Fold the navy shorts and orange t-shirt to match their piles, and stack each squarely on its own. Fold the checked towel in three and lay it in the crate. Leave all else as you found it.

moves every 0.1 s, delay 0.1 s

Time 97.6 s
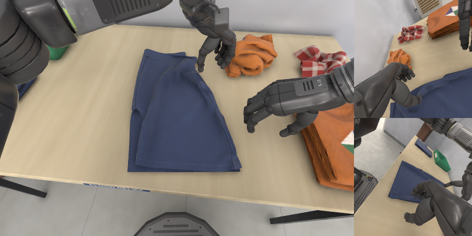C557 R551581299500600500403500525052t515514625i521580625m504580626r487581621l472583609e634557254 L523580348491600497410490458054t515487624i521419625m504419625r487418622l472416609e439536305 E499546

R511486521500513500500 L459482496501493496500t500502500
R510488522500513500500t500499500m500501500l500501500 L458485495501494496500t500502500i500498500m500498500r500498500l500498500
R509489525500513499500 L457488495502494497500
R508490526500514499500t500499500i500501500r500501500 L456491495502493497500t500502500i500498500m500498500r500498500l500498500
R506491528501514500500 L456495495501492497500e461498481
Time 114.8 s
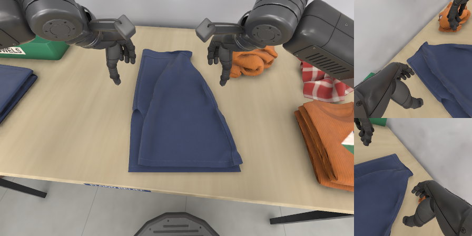C557 R529582345500600500479500598069t515505624i521589625m504589625r487589621l472591609e605558294 L466580343500600500476500403070t515495625i521411625m504411625r487410622l472409609e390534281 E499546

hold
R497502499 L504502500
R494506499t500499500i500501500m500501500r500501500l500501500 L508507500500499500500
R491512500 L513513501
R490516501 L515516501500498500500t500501500i500499500r500499500l500499500
R490519501i500501500 L515520501501498500500
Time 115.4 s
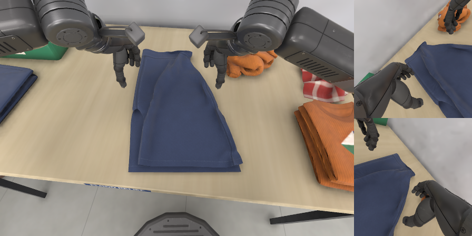C557 R526586345500600500478500598071t515504624i521589625m504590625r487590622l472591609e603559295 L469584344500600500477500403070t515495625i521411625m504411625r487410622l472409609e392535284 E499546

R491520500 L513521501501498500500
R494521499 L510522500500498500500l500499500
R497521499 L506523500500498500500e507508507
R500522499 L503525499e505508505
R501522499 L501524499
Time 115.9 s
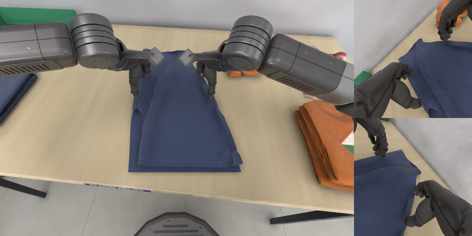C557 R522597345500600500478500598071t515504624i521590625m504590625r487590621l472591609e601565296 L475596344500600500481500402071t515496625i521410625m504411625r487409622l472408608e397540289 E499546

R500520499 L500522499
R500516499 L499519499
R500512499 L499514499
R500508499 L500509499
R500504499 L500504499
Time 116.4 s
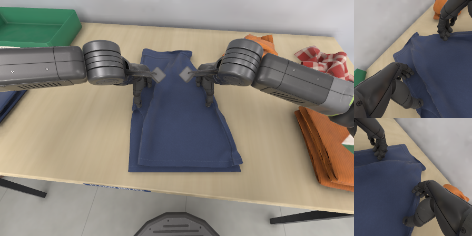C557 R523607345500600500479500598071t515504624i521590625m504590625r487590621l472591609e602570294 L475606344500600500481500402071t515496625i521410625m504411625r487409622l472409609e397545290 E499546

Lm500499500
L500502499t501500500m501499500
hold
Rt500502500i500497500m500498500r500498500l500499500 Lt501498500i500503500m501501500r500503500l500501500
Rt500506500i500496500r500494500l500495501 Lt501496500m500501500r500507500l500505501
R500501499t501513500i500492500m500496500l500495500 L500502499t501488500i499507500m500504500l500505500
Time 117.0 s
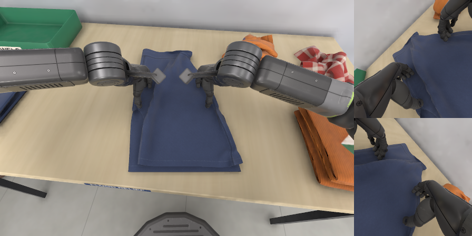C557 R523607345500600500479500598070t515504624i521589625m504589625r487589621l473589609e602571294 L475607345500600500481500402070t515496624i521411625m504411625r487411622l473411609e397546290 E499546

Rt501524498i499487500m500493500r500495500l500497499 L500503499t501477499i499512500m500507500r500506500l499503500
R500501499t502528496i499485499m501491499r500496500l499499499 Lt502471496i499516499m500510499r500504500l499501499
Rt501519497m501491499r500494500l499496498 Lt501478497i500513499m500509499r500506500l499502498
Rt501508498i500491499m500491499r500490500l500492499 Lt501488498i500510499m500510500r500509500l499505498
Rt500499501m500493500r500489500l500491500 Lt500499500m500508500r500510500l499508498
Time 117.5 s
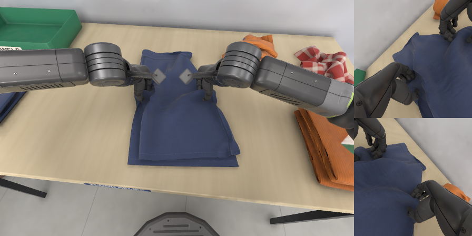C557 R522608346500600500479500598031t516531622i520574624m504580624r487580622l472581609e602571294 L475607345500600501481501402033t516470622i521425625m504420624r487420622l473420611e397546290 E499546

Rt499496502i500497501r500491500l500493500 Lt500503501i500505500r500509500l500507499
Rt499495502m500497501l500496500 Lt499503501m500504500r500506500l500505500
Rt499494502i500502501m500499501r501500500l500501500 Lt499506501i500500501m500501500r500501500l501500500
Rt499490501i500506500m500503501r500506500l500506500 Lt499510502i500495501m500497501r500494500l500494500
Rt499487501i500508500m500504500r500509500l500508500 Lt499513502i500493501m500495501r500491500l500490500
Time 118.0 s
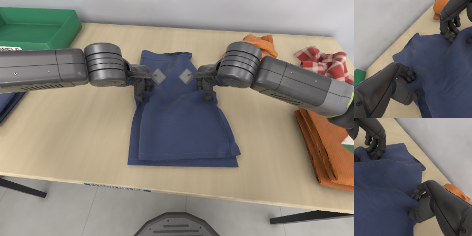C557 R522607345500600500479500598031t516527624i521571625m504575625r488571622l472573609e602571294 L475607345501600501481501402031t515473623i521428625m504426624r487430622l473428609e397546290 E499546

Rt500488500i501508500m500504500r500508500l500507500 Lt500512501i500492500m500495501r500492500
Rt500490500i501506500m500504500 Lt500511500i501493500m500496500
Rt500492500i501505500 Lt500509500i501494500m500497501
Rt500493501 Lt500507500
Rt500499501i500499501m500499501r500497500l500498500 Lt500500501i500500501m500501501r500502500l500501500
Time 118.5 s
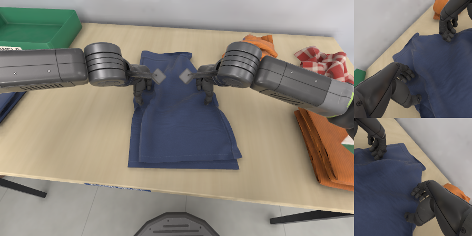C557 R522608346500600500479500598050t515514624i521579625m504579625r488580622l472581609e602571294 L475607345500600500481501402050t515486624i521421625m504421625r487421622l472419610e397546290 E499546

Rt500505500i500498500m500499500r500495500l500495500 Lt500493500i500503500r500505500l500506500
Rt500514499i499494500m500497500r500495500 Lt501485498i500507499m500502499
Rt501522496i499490499m500496499 Lt501478496i500510498m500504499r500504500
Rt502525494i499487498m500494499r500498500l500498500 Lt502477495i499512498m500506499r500503500l500502500
Rt502521494i500487498m500492499r500496500l500496500 Lt501482496i499511499m500506500r500504500l500503500
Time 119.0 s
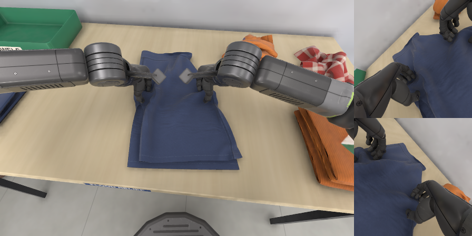C557 R522608346500600500479500598032t515528623i521573625m504576625r488575622l472577609e602571294 L475607345500600500481501402032t516472622i521427624m504424624r487426622l472424610e397546290 E499546

Rt501511497m500493499r500494500l500494500 Lt501488497i500510499m500507500r500505500l500505500
Rt500503501r500494500l500494500 Lt500494499m500506500r500505500l500506500
Rt499499502m500496500r500494500l500494500 Li500507499m500506500r500505500l500506500
Ri500498500r500495500l500495500 Lr500505500
Rt500501500i500497500m500496500r500496500 Lt500495499i500507499m500504500r500505500l500504500
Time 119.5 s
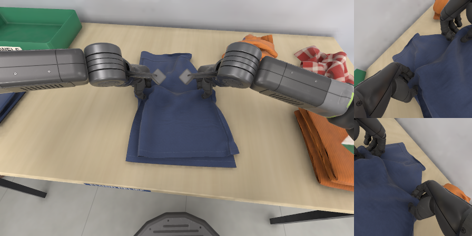C557 R522608345500600500479500598011t517540621i521563623m504568624r488567622l472569609e602571294 L475607345500600501481501402013t517461621i521435624m504432624r487433622l472432610e397546290 E499546

Rt500505499i500495500m500496500r500497500l500497500 Lt500493498i500508498m500504499
Rt500508497i500493498m500495499r500498500 Lt500490497i500509498m500505499r500503500l500503500
Rt501514494i500490497m500494499r500497500l500497500 Lt501485494i499512497m500507498r500503500
Rt501515494i500490497m500493499l500497500 Lt501484493i499512496r500503500l500502500
Rt502516493i499489497m500494499r500498500 Lt501483493i499513496m500507498r500503500l500502500
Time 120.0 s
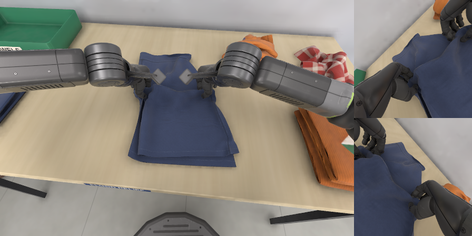C557 R522608345500600500478500598005t517543620i521561624m504564624r488562622l472564609e602571294 L475607345500600501481501402006t517458620i521438624m504436624r487437622l472436610e397546290 E499546

Rt502517492i499488496m500494498r500498500l500498500 Ll500502500
Rt502517492i499487496m501493498r500497500l501498500 Lt501483492i500513496m501507498r500503500l500502500
Rt502518492 Lt501483492i500514496m501508498r500503499l500502500
Ri499486496m501493498l500498500 Lr500504499l500502500
Rt502519491i499486495m500493498r500498500l500498500 Lt501482491i499515495m500509497
Ri499485495m500492498r500498500 Lt501481491i499515495l501502500
Rt502520491r500497500l500498500
Rm500492497
Ri500484494 Li500516495m501509497r501503500
Rt502521490m500492497r500498499l500499500 Lt501480491l500501500
Li499516494
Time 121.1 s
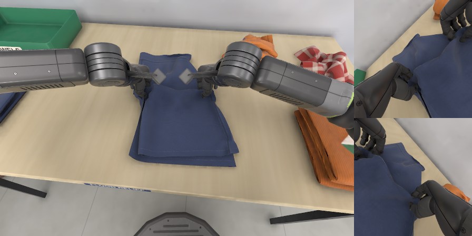C557 R522607345500600500478500598003t516543621i520561625m504561625r488557622l472558609e602571294 L475607345501600501481501402004t518458621i522439625m504438625r488441622l473441610e397546290 E499546

Lt501479490m500510497r500503499
Ri500483494 Li499517494l500501500
Rm501492497
Lt501478490l500501500
Rm501491497r500498500l500499500 Lm501510496r500503500
Ll500501500
R500502499t502522489 Lt501477489i498518493
Re501498500 Ll500501500
R500500499 L499501498
R501495499499501500500 L498497498
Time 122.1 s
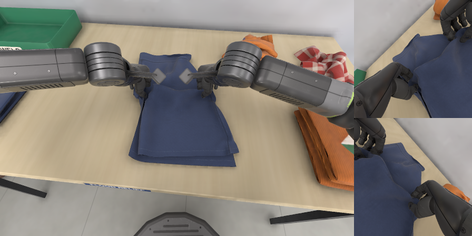C557 R522607346500600501479499598002t517543622i521560625m504560625r487555622l472557609e602571294 L475607345501600501481501402003t518457622i521439626m504438626r487444622l473443610e397546290 E499546

R501488499i499482493 L498489498499499500500
R502479498500502500500 L497481498m500510496
R502474498t502523489l500499500 L498475498500499500500r500502499l500501500
R502473499500502500500 L498474499500498501500e500485498
R502474500500502500500r500499500 L498473499e501484498
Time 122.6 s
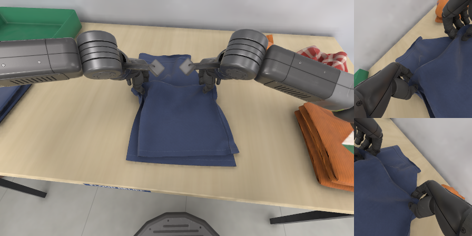C557 R523599345500600500481500598002t517543622i521560625m505560625r487555622l472556609e601566295 L474599344501600500482500402002t517457622i520439626m504441625r487445622l472444610e397541289 E499546

R503474500500502500500m500491496 L498474500500499500500i500519493e501486498
R503474499500502500500r500499500 L498474500500498500500
R502473499500502500500 L498475500
R502474500500502500500 L499475499m501508497r500502500
R502477500e497485503 L499477499500499500500t501476488
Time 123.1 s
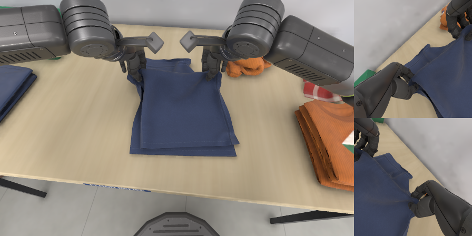C557 R524586345499600500484500599002t517543622i521560625m504559625r487554622l472556609e600559297 L474586344500600500485500401002t518457622i523440626m504442625r487445622l472445609e397534287 E499546

R502481499500501499500 L498481499500498500500
R501486499 L498486500m500508496l500501500
R501490500500501500500 L498490500
hold
hold
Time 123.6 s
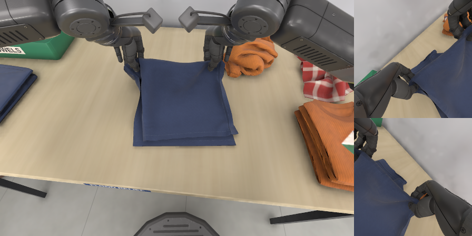C557 R524579345500600500485500599002t517543622i521560625m504559625r487554622l472556609e599555298 L474579344501600500486500401002t519457622i523439626m504442625r487446622l472445610e397532287 E499546

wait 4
R502498499 L499498499
R502492499e497502499 L499493499e500506501
R502484498501500500500e494501497 L499484499501500500500e501509501
R501476498e491496495 L499476498e503507500
R501472498e490490495 L498472498e505503500
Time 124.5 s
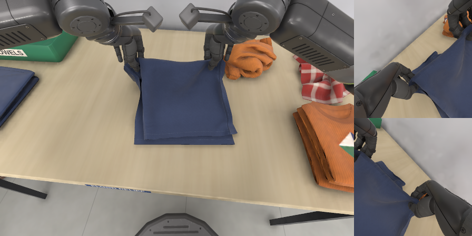C556 R524578346500600500485500599002t517543622i521560625m504559625r487554622l472556609e598558299 L474578346501600500486500401002t519457622i523439626m504442625r487446622l472446609e397536288 E499546

R501472500e490488495 L498472499e506500499
R501476501e492487495 L499476500e507497499
R502480501e493487494 L499480501e506495498
R502479500e493487494 L499480501e506494498
R501480500e493488495 L499480500e507495498
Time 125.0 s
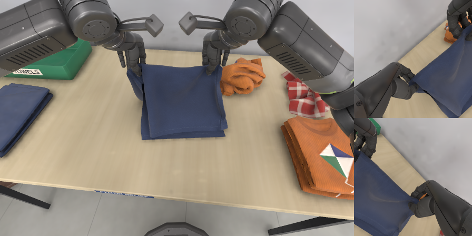C552 R523579355500600500485500599002t517543622i521560625m504559625r487554622l472556609e593566304 L473579354501600501486501401002t519457622i523439626m504442625r487446622l472446609e400549296 E499546

R501481500e492490495 L499481500e508498499
R502485501e492493495 L499485500e508501498
R502491501e492498494 L499492501e508506498
R502498500e494503497 L499498500499500501500e507510500
Re496504499 L499501500
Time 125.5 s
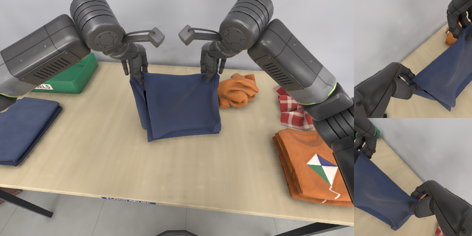C550 R523582360499600500485500599002t517543622i521560625m504559625r487554622l472556609e589573307 L473582359501600501486501401002t519457622i523439626m504442625r487446622l472446609e403560300 E499546

hold
R501498500500501500500 L499497500501499500500
hold
hold
hold
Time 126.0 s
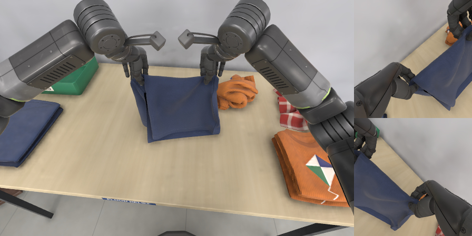C550 R523583360499600500485500599002t517543622i521560625m504559625r487554622l472556609e589575307 L473583359500600500487500401002t519457622i523439626m504442625r487446622l472446609e404562300 E499546

R500491500501499499500 L497492498501499500500
R498484501502498499500 L495485497502499500500
R495475501504496500500 L492475495504498500500
R493470502505494500500 L490469494505496501500
R491467504506493500500 L489466495506495501500
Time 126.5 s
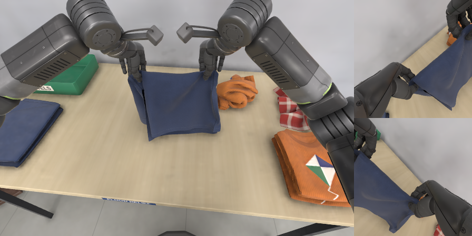C550 R522578360500600502482498598002t517543622i521560625m504559625r487554622l472556609e587572308 L472578358500600503488503401002t519457622i523439626m504442625r487446622l472446609e402560300 E499546

R491469507506492500500 L490469497506495501500
R492476511507491501500 L493476499507493501500
R494484515508490501500 L496484502508491502500
R496490521508489502500 L498489506508489502500
R497491526508489502500r500499500 L499491509508489502500
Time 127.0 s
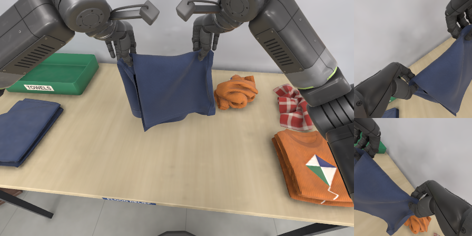C550 R517565366498599513467487594002t517543622i520561625m504559625r487554622l472556609e585566310 L468565358497599514499514401001t518457622i523439626m504442625r487446622l472446609e402554300 E499546

R497493530508490502500 L500492511507489502500
R497493532508490502500 L501493512507490502500
R497494533508490502500 L501494512507490502500
R498495533508490502500 L501496512507490503500t501476488
R497497531508490503500 L501497512507490503500
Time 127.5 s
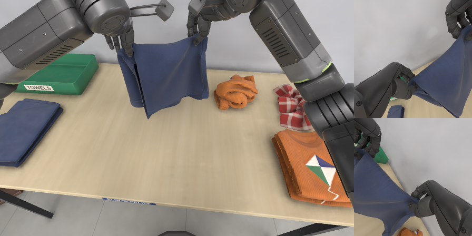C550 R514562382491596525451474583002t517544622i520561626m504559625r487553622l472556609e582566311 L467562365490596526517527405001t518457622i523439626m504442625r487446622l472446609e407552303 E499546

R497498531508490504500 L502498512507490503500e514494506
R496499530508490504500 L502498511507489504500i497520492
R496498528508490504500 L502498511507489505500
R496499528507490505500i500481493 L503499511507490505500
R495499528507490505500 L503499511507490505500
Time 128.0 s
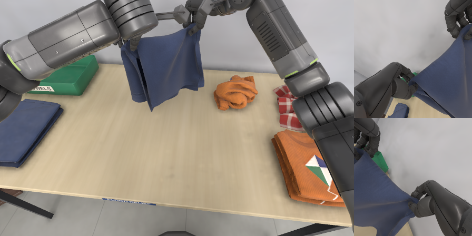C550 R511562398479592533439461569001t518544622i520561626m504559625r487553622l472556609e577567313 L468562372478591534532540414001t518457622i521439626m504442625r487446622l472446609e415550307 E499546

R495499529508490505500 L502499511507489505500
R494499528508490505500t500523489m500491496l500499500 L502499511507489504500
R495498525507491504500 L503499510506491504500
R496498521506493503500 L503499509505492504500
R497498516505495503500i497480492 L502499506504494503500
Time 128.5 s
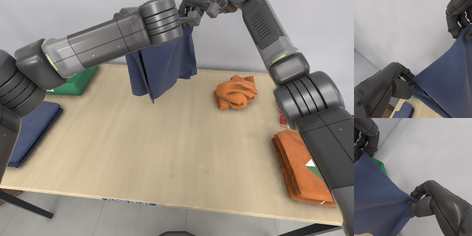C550 R507562412465586538431449552001t519544622i523561626m504559625r487553622l472555609e564561315 L469562379464585539543552426001t518457622i521439626m504442625r487446622l472446609e426550310 E499546

R497499510504496502500t500523488r500499500 L501499504503495502500
R498499504503498501500m501491496
R500499500
hold
hold
